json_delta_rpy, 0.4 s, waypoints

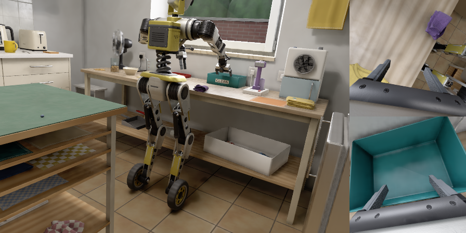R 719 -100 858, 58 1 -82, 1 -100 0, 109. L 366 104 921, 0 -24 -97, -96 -26 6, 88. Base. Camera -1410 -961 1121, 82 51 -28, 55 -83 8

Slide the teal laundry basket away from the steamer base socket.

{"right": {"position": {"x": -4.0, "y": -0.1, "z": 0.2}, "rotation": {"roll": 0.0, "pitch": 0.0, "yaw": -0.1}}}
